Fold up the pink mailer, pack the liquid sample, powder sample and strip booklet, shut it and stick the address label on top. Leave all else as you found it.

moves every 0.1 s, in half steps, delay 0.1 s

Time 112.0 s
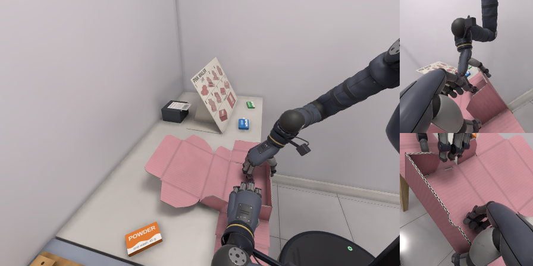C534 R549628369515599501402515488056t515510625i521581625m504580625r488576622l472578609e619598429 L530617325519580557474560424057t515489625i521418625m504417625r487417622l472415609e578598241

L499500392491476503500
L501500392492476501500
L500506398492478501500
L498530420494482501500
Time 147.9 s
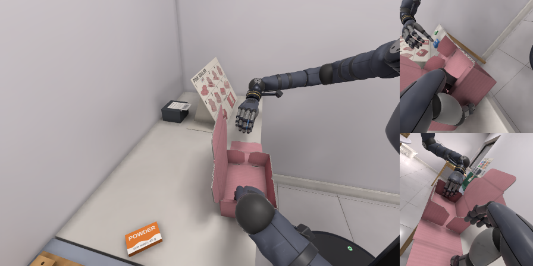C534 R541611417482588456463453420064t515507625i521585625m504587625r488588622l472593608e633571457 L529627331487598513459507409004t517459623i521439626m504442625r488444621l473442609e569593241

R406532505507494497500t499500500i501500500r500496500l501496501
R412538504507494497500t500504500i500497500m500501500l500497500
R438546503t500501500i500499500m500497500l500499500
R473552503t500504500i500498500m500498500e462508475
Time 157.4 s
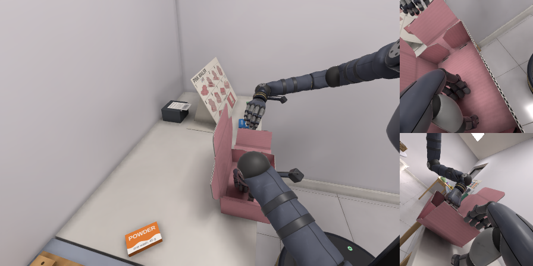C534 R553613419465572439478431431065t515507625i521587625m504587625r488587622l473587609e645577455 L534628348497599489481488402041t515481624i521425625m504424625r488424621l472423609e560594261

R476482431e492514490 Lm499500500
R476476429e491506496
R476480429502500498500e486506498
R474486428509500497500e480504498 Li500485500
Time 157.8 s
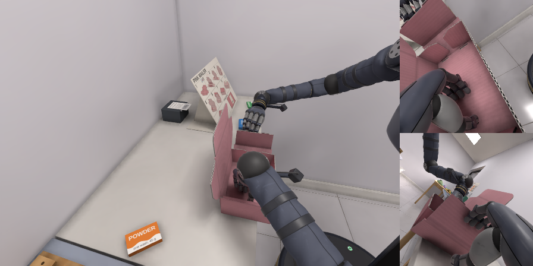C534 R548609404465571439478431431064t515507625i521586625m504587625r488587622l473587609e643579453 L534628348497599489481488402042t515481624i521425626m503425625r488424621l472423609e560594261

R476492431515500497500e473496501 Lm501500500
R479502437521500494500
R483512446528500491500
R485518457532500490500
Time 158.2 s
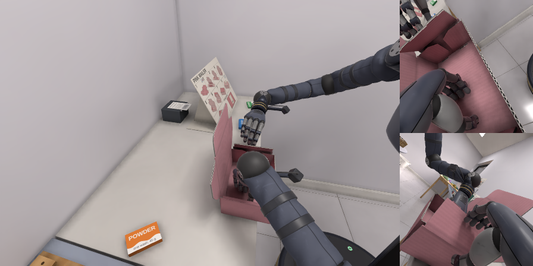C534 R544609389468580449476441423064t515507625i521586625m504587625r488587622l473587609e636577454 L534628348497599488481488402042t515481624i521425625m504425625r488424621l472423609e560594261

R488522467534498490500
R490526476534498490500 Li499485501
R493530482534500490500
R496532489534500490500
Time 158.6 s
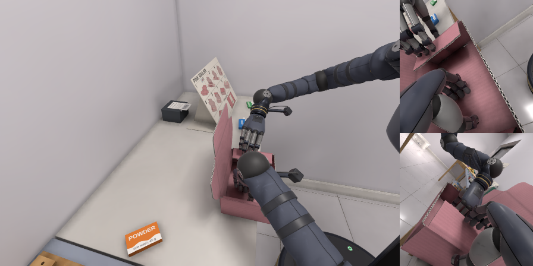C534 R542614383475592471473465410065t515507625i521586625m504587625r488587622l473587609e627573455 L534628348497599488481488402042t515481624i521425625m504425625r488424621l472423609e560594261

R497524495528500493500i500500501
R496512499513500496500
hold
Lm499500500
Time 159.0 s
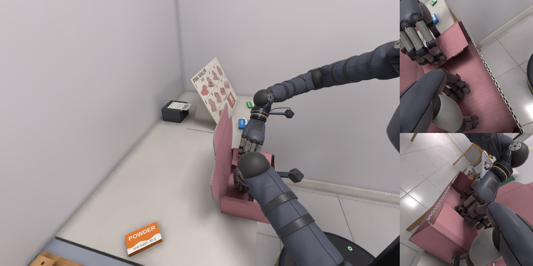C534 R542618382479597486472480406065t515507625i521587626m504587625r488587622l473587609e623572454 L534628348498599488481488402042t515481624i521425625m504425625r488424621l472423609e560594261

Ri500502500m500499500r500499500l499501500
R498508500t500505500i500498500m500495500r500495500l499495500
R498512498i500498499 Li500485501
R500516498502500498500m500495500r500495500l500495500
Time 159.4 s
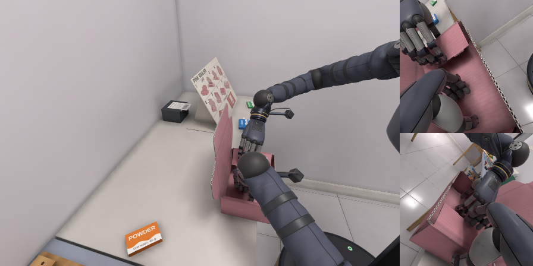C534 R542619382479597486472480406061t515509624i521586626m504584625r488583622l472582609e623573454 L534628348498599488481488402041t515481624i521425625m503425625r488424621l472423609e560594261

R500516498507500497500t500506500m500499500r500499500l500501500
R500516500509500497500t501508500 Lm501500500
R498516502509500497500t501509500i500498501m500498500r500498500l500499500
R497516504507500497500m500497500
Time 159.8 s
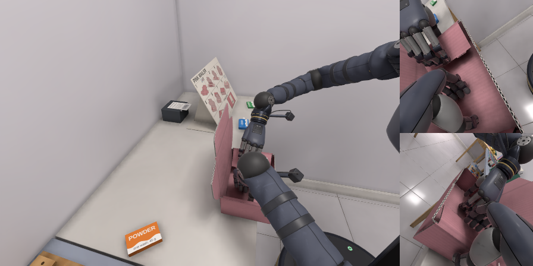C534 R543621383480598491471486405058t514512625i521585625m504583625r488581622l472583609e622573453 L534628348498599488481488402041t515481624i521425625m504425625r488424621l472423609e560594261

R499516504507498497500i500497500m500496499 Li501484501
R499514506505498497500t501507499i500497499m500496499r500498500l500499500
R499514506505500497500t501507499i500496499m501496499l500498500
R499512506504500499500t501507499i500496500m501495500r499497500l500497500
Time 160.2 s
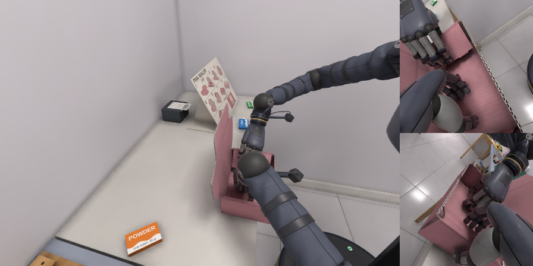C534 R543624384482598495472490405050t515517624i521582625m504580625r488578622l472580609e621573453 L534628348498599489481488402042t515481624i521425625m504425625r488424621l472423609e560594261

R499512506504500499500t501507499i500495500m500495500r499497500l500497500
R499512506504500499500t501508499i500495500m500495500r500497500l500497500
R499510506504500499500t501508500i500494500m500495500r500497500l500497500
R501508506t501509499i500494499m500495499r500497500 Li500485501
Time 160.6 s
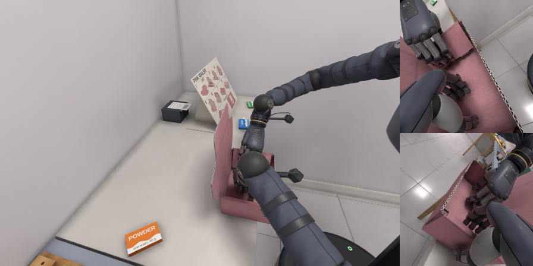C534 R544626385483598498472493404040t515522624i521578625m504576625r487575622l472576609e621573453 L534628348498599489481488402042t515481624i521425626m504425625r488424621l472423609e560594261

R501506508t501510499i500493499m500494499r500497500l500497500
R501506508500500498500t501511498i500493499m500493499r500497500l500497500
R499506508t501511498i500493499m500493499r500497500l500497500
R499504508t501511498i500493499m500494499r500497500l500497500
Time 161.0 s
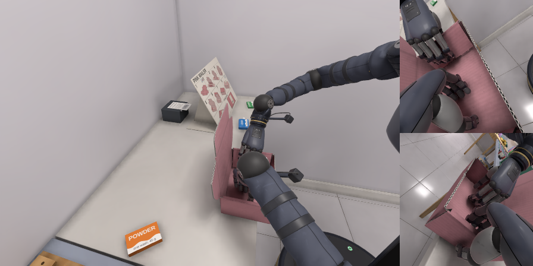C534 R544626386483599499472494404028t515528623i521571624m504570624r487571622l472573609e622573453 L534628348498599489481488402041t515481624i521425626m504425625r488424621l472423609e560594261

R499504506t501511498i500493499m500494499r500496500l501497500 Li499484500
R499504506t502511497i500493499m500494499l501497500
R499502506t502512497i500493499m500493499r500496500l500496500
R499502506t502513497i500494499
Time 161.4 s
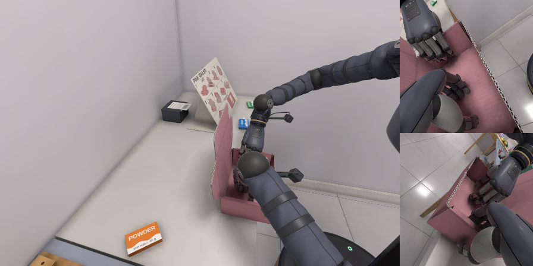C534 R545627388484599499472494404016t515534622i521565624m504565624r487567622l473569609e622572454 L534628348498599488481488402041t515481624i521425625m504425625r488424621l472423609e560594261

Rt502513497i500494499m500494499r500497500l500497500e499492504
R498500502t502514495i500492498m501493498r500497500l500497500 Li500484501
R498498500t502515495i500491498m501492498r500497500l500496500
R496496499t502517494i500491498m501492498r500497500
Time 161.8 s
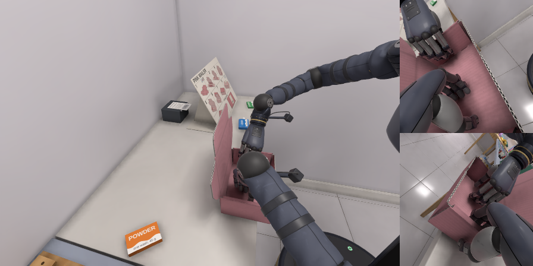C534 R545626388484599499472494404011t515536622i521562624m504562624r487563622l472565609e622571454 L534628348498599488481488402041t515481624i521425625m504425625r488424621l472423609e560594261

Rt502518493i500491497r500497500l500498500
Rt503520492i499491497m500492497r500497500l500498500
R496494497t503521491i499491497m500492497r500497500l500498500
Rt503521491l500498500
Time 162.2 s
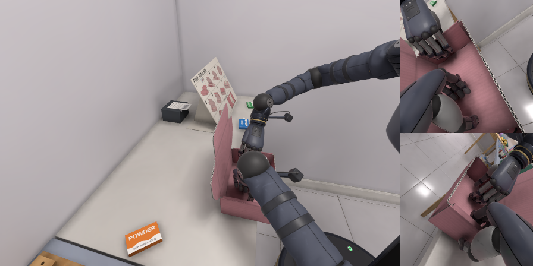C534 R545626389484599499472495404005t515538622i520558623m504558624r487560622l472562609e622571455 L534628348498599488481488402041t515481624i521426625m504425625r488424621l472423609e560594261

Rt503523490i500492497r500498500l500498500
R497494495t503524489i500491497m500492497r500498499 Li500483500
Rt503525489r501494498l501498500
Ri500490497
Rm500492497r501495498l500498500 Li500483501
Rt503526488
R496498497t503521491i499493497m500493497 Lm499500500
R496502497t502518493i499495498m501495497r500497499l501498500
R496506497t502515495i499497499m501495498r500498499 L500512498
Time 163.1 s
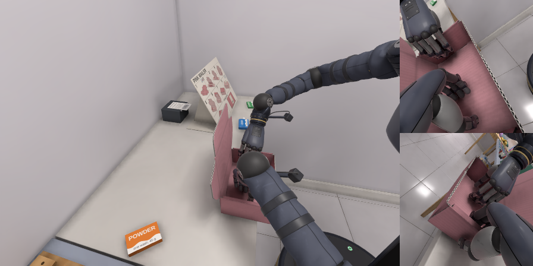C534 R545626388484599499472495404004t515538623i521557623m504557624r488558622l472558609e622571455 L534628348498599488481488402042t515481624i521425625m504425625r488424621l472423609e560594261

R496512497t501513496i500498500m500496499l501499500 L500498498
R498516498t501512496i500499500m500497499 L500494500
R498520498t501511496 Li500493500
R500520500t501510497r500499500 Li500505500
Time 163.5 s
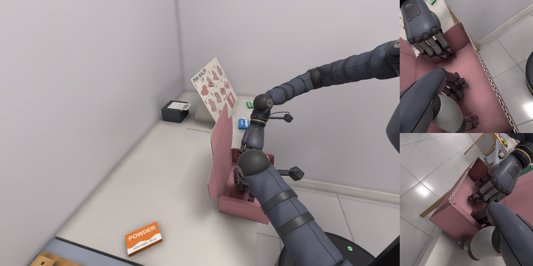C534 R544627388483599499472494404005t515538623i521558624m504558625r488557621l473558610e622572454 L534628348498599487482486403050t515481624i521409626m503425625r488424621l472423609e559593261

Rt501509497 Li500512500m501500500
Rt501508498 Li500515499
hold
Rt501507498r500498499
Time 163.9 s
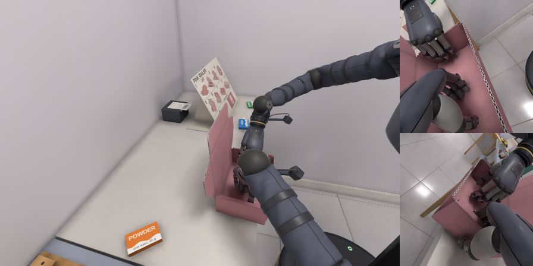C534 R544628388483599499472494404005t515538623i521559624m504558625r488558622l473558610e623572454 L534627348497599486482486403042t515482624i521424626m504425625r488424621l472423609e559593261

R492506501500498500500 L494500501500496500500
R479506502500494500500 L488500500500492500500
R469506503500492500500 L482500499500490500500
R465508502500490500500 L480500496500490500500
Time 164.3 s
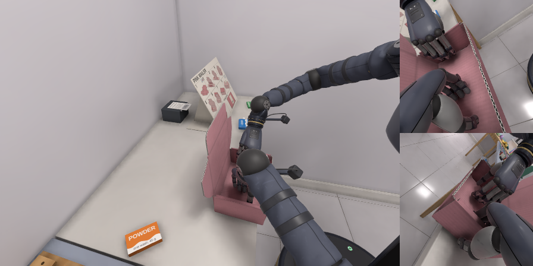C534 R541628388483599498476494403005t515538623i521559624m504558625r487557621l473558610e619573452 L532627348498599486486486402042t515482624i521425625m504425625r488424621l472423609e559593261

R475508502500492500500 L486500498
R487506502 L494502499500498500500
Rm500497499r501500500
hold
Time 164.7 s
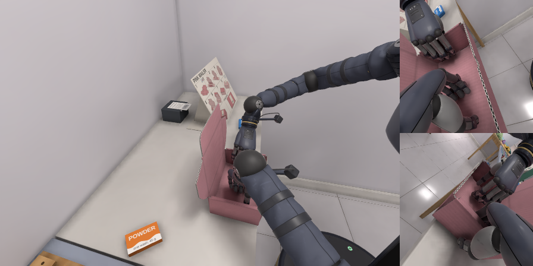C534 R538628388483599497479493402005t516538623i521559624m504558625r488557621l473558610e616573451 L530627347498599486489486402042t515482624i521425625m504425625r488424621l472423609e559593261

Rm500496499l500499500
Rr499500500 B505500500
B518500500
B531500500
R491508503500500498500 B537500501
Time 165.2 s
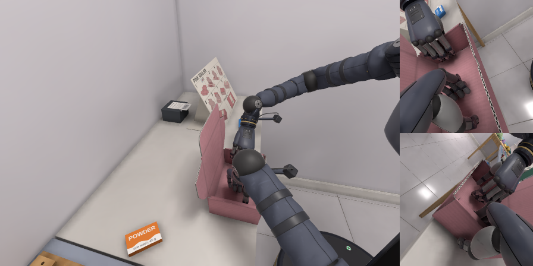C534 R534628389483598497479494402005t516538623i521559624m504558625r487558621l473557610e610573453 L527627349498599486489486402042t515482624i521425625m504425625r488424621l472423609e552593263

B531500501
B517500501
hold
hold
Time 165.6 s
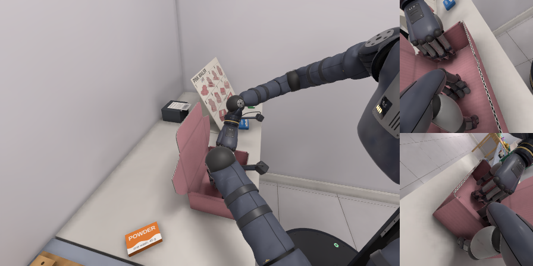C534 R521629393484599497479494402005t516538623i521559624m504558625r487557621l473557610e601573455 L514628352499599486489486402042t515482624i521425625m504425625r488424621l472423609e544593265

hold
R496502501
Rt499507498i500496499
hold
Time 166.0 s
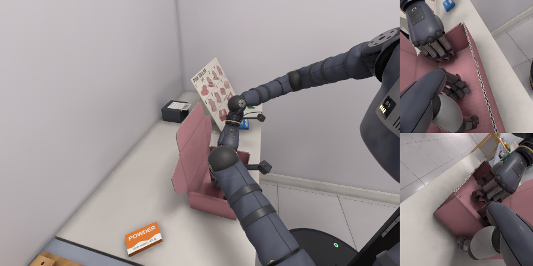C534 R523629392484599497479494402005t516538623i521559625m504557625r487557621l473557610e601573455 L515628352498599486489486402042t515482624i521425625m504425625r488424621l472423609e544593265

hold
hold
hold
R498498498t499504499i500497499m500497499 L497474506t500507500i500493500m500493500r500493500l501495500
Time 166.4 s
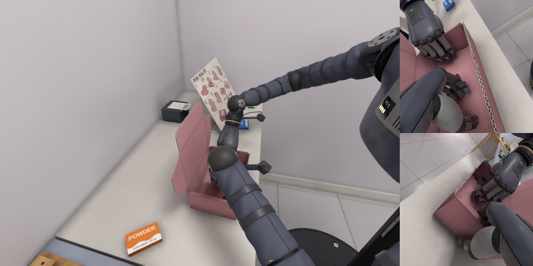C534 R523629392484599497479494402005t516538623i521559625m504557625r487557621l473557610e601573455 L516628352498599486489486402042t515482624i521425625m504425625r488424621l472423609e544593265

Rt500501500i500499500m500499500 L496446509t500516500i500484500m500484500r500485500l501488500
R497496493t500499500i500501500m500501500r500501500l500501500 L495422517t500523500i500478500m500477500r500480500l500482497
R497492491t500498500i500503500m500503500r500503500l500503500 L491412517t500522499i500482500m500478500r500482500l500483495
R497486491t500497500i500504500m500504500r500505500l500505500 L481420491502494500500l499488495
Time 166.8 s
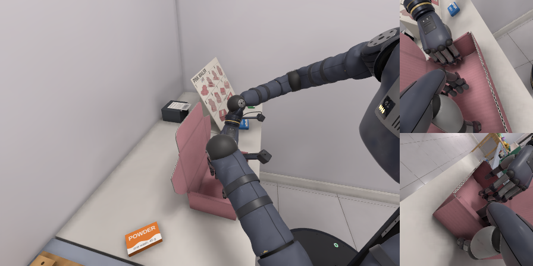C534 R522628392484599497479494402008t516536624i521560625m504559626r487558621l473557610e601573455 L515615354498599486489486402080t515500625i521406626m504405626r488407622l473407608e538588270

R497476493t500493500i500507500m500507500r500508500l500509500 L472442454504488501500i500496500r500492500l499493496
R499446494t500484500i500515500m500512499r500515500l500516500 L467466423504486501500i500496500r500495500
R502424500500502500500t499477501i500521501m500518500r500520501l499519501 L464482408504484499500
R507430518500510500500t499473500i500526500m500522500r500524501l498525499 L462490404504484499500
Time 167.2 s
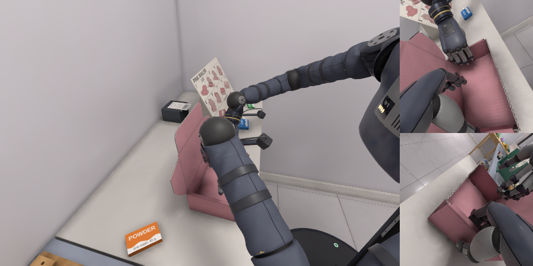C534 R522620390483599497479494402030t516525624i521572625m504569625r487570621l473571610e600570457 L508604343499599489497489401096t515510624i521397625m504396625r488396622l473400605e538585258

R514450535498520498500t500475500i500526500m500524501r501519501l499524495 L462490406504484501500
R521474551496530497500t500481500i500516500m500521500r500520500l501516495 L462490408504484501500
R524490557496536497500t500488499i500505500m500515499r500513499 L460490407504484501500
R526498560497538495500t500494499i500501500r500509499l500507497 L451494412506482501500
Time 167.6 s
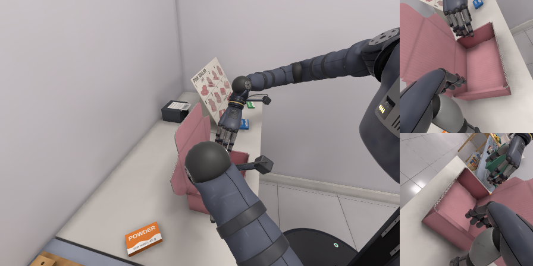C534 R525611399484599499462493408089t515495625i521601626m504597626r487598623l472597606e610565463 L500602323500600492510492401096t515510624i521398625m504396625r488396622l473400605e544581242

R526498561497536495500m500503500r500503499 L438498424506480501500
R525500563496536497500 L421506455506478501500
R525500563496538497500 L409514488506480501500
R525498563497538495500 L404520513504482501500
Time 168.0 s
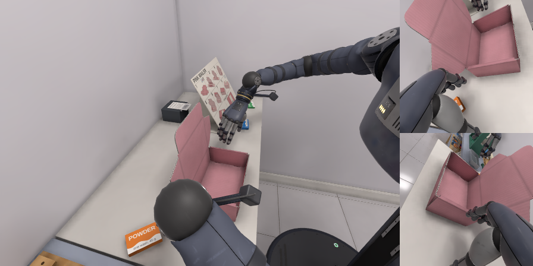C534 R531610412487599500438492422096t515492624i521602625m504602625r487603621l473600604e623559467 L485602309500600498525498403096t515510624i521398625m504396625r488396622l473400605e544579240

R525498563497536495500 L404522527504482501500
R526498561498536498500 L407524534504482503500
R526498560498538498500 L410526535504484503500
R526498561497538495500 L428542528504488503500
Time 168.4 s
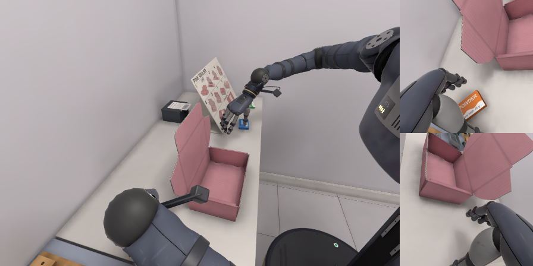C534 R537610426489599502418492443096t515492624i521602625m504602626r487603621l473600604e634551470 L465607315500600501537501407096t515510624i521398625m504396625r488396622l473400605e535578254

R526498561497538495500 L449558521502492502500
R526498561498536498500 L473570513
R526498561498536498500 L491570506500498502500
R526498561496538497500 L502546502
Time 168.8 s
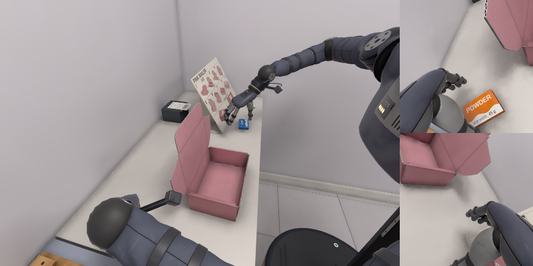C534 R542609440492600502405493468096t515492624i521602625m504602626r487603621l473600604e643543470 L455619318500600502542502409096t515510624i521398625m504396625r488396622l473400605e534580261

R526498561497538495500
R525498563499538496500
R526502561499536496500 L500500500
R524520557496534497500
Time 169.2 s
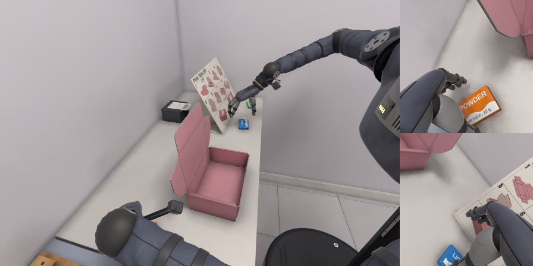C534 R548609453495600501400496497096t515492624i521602625m504602626r487603621l473600604e649535470 L455623319499600502542502409096t515510624i521398625m504396625r488396622l473400605e534581261

R520540548496530497500
R511562528498518498500
R502572511
R500548502
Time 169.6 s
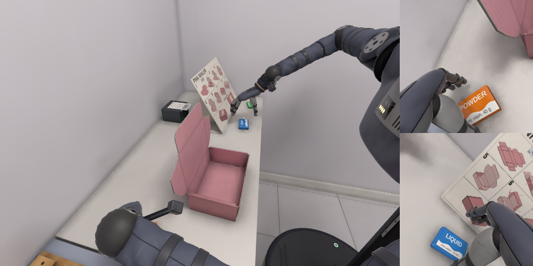C534 R551619461497600500401498514096t515492624i521602625m504602626r487603621l473600604e648538470 L455623319499600502542502409096t515510624i521398625m504396625r488396622l473400605e534581261

R500516500502500500500
hold
hold
hold
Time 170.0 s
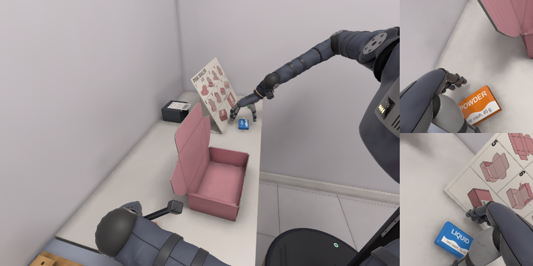C534 R551623462497600500401497514096t515492624i521602625m504602626r487603621l473600604e647539470 L455623319499600502542502409096t515510624i521398625m504396625r488396622l473400605e534581261

R500500500
R500510500500502500500t500510501i500494500m500492500r500491500l500493503 L500510500t500489501i500506500m500508500r500508500l500508504
R502526500500506500500t500514501i500490500m500489500r500488500l500490505 L500528500500498500500t500485501i500510500m500512500r500511500l500512504
R500534500500508500500t500513500i500490499m500489499r500488500l500489504 L500536500t500487500i500511500m500512500r500511500l500512503
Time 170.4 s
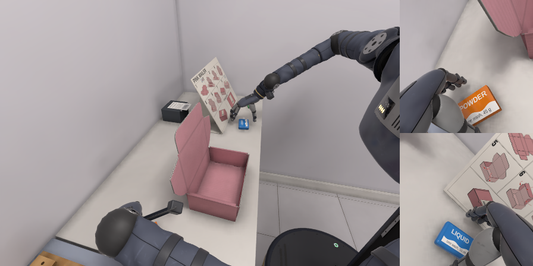C534 R551625462497600500401497515086t515497625i521597626m504598626r487598622l473595607e647541470 L455625319499600502543502410088t515504625i521402626m504400625r488400622l473406607e535582262

R500528500t500510500i500490500m500488500r500488500l500488501 L500528502t500490500i500510500m500512500r500511500l500512501
R500516500t500510500i500489500m500488500r500488500l500487500 L500516500t500488500i500511500m500512500r500511500l499507499
Rt500512500i500488500m500488500r500488500l500490500 Lt500487500i500510500m500512500r500511500
R502502500i500489500m500489500r500494500 Li500510500m500510500r500511500l499500499
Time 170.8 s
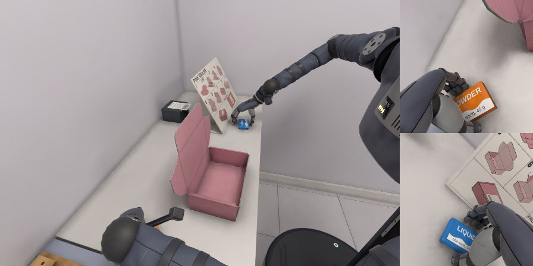C534 R551630462497600501402497518058t515510625i521583626m504583625r487582621l473579609e646543470 L455630319500600502543502410059t515490625i521416626m504416625r488415622l473421610e535583263

Rt500508500i500495500m500495500r500495500 Lt500502500i500504500m500501500r500505500l500501500
R500500502t500501500i500499500m501500500r500499500 L500500502t500498500i500501500r500501500l500501500
R500496502t500508498i500497499m500499499r500499500 L500494500t500489499i500503499m500501499r500501500
R500482500t500515497i500493499m500497499r500498500 L500482500t501481498i500506499m500504499
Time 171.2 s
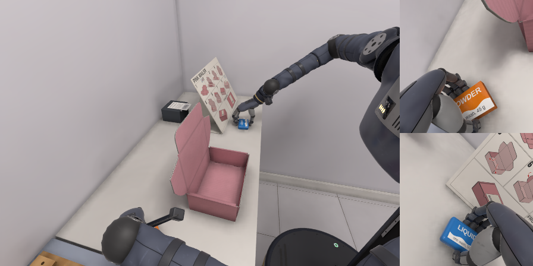C534 R551630462497600501402497518050t515514625i521578626m504578626r487577622l473576609e646543470 L455630319500600502543502410054t515489625i521420626m504419626r488420622l473422609e535583263

R500462500t501517497i500492499m500496499 L500464500t501482497i500508499m500505499
R500444500t500518497i500490499m500493499l500498500 L500444500t500482497i500510499m500507499r500502499l500502500
R500430500i499489499l500497500 L500430498i500511499
R500442498 L500440500
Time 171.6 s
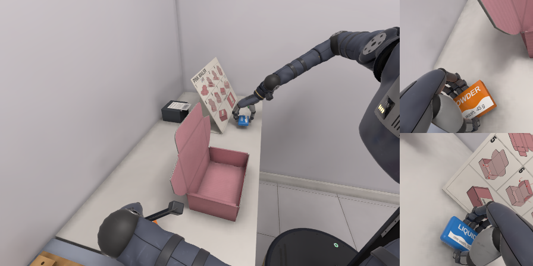C534 R551621462497600501402497518047t516516624i521578625m504578625r487578622l473575609e648537470 L455621319499600502543502410051t516486624i521420625m504420625r488420622l473423609e534580260

R500470498r500497499 L500470500
hold
hold
R491470480500490500500
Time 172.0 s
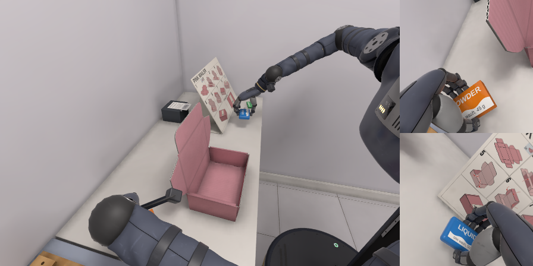C534 R551615462497600501402497518047t516515624i521577626m504577625r487577621l473573609e649535470 L455615319499600502543502410051t515486624i521420625m504420625r488420621l473424609e533579260

R483446456500480500500
R475456437500472500500
R471484424500464500500
R468496419498462500500
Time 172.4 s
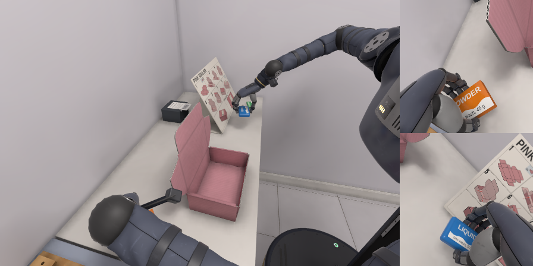C534 R547607451497600500400497502047t516515624i521577626m504577625r487577621l473573609e647538470 L455615319499600502543502410051t515486624i521420625m504420625r488420621l473424609e533579260

R466498419498462500500e457540504
R468498417500462500500e451542501
R468496417500462500500
R470498415500464500500
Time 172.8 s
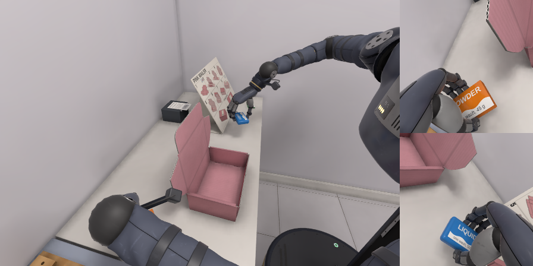C534 R540607433498600499404498473047t516515624i521577626m504577625r487577621l473573609e636548470 L455615319499600502543502410051t515486624i521420625m504420625r488420621l473424609e533579260

R468496419500464502500
R468498419498462500500
R468498419498462500500
R468498417500462500500
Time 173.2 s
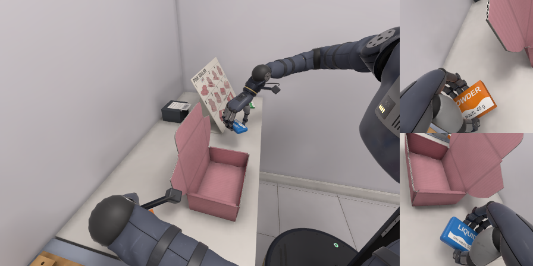C534 R533606415498600498415497447047t516515624i521577626m504577625r487577621l473573609e622558467 L455615319499600502543502410051t515486624i521420625m504420625r488420621l473424609e533579260

R468498417500462502500
R468496417500462502500e420526471
R468496417500464500500e418520469
R468496419500464500500t499518497i500490498r501498500
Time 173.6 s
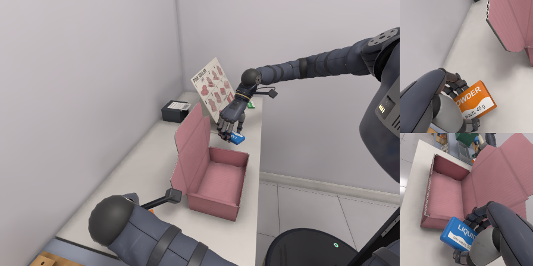C534 R526606397498600498434497425047t516515624i521577626m504577625r487577621l473573609e605564461 L455615319499600502543502410051t515486624i521420625m504420625r488420621l473424609e533579260

R468498417500462500500
R468500417500462500500 Lt499482497i500510499
R469506421500464502500
R479538445500476502500
